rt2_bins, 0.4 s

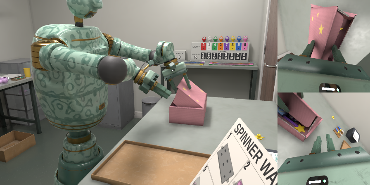R 481 -14 154, 83 10 -55, 50 -57 65, 18. L 528 133 139, 42 1 -91, -91 -1 -42, 57. Base. Camera 680 -977 451, -31 91 -28, 95 31 -4

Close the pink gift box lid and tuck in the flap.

0 126 111 137 74 150 157 213 123 126 119 128 109 127 123 128 128 128
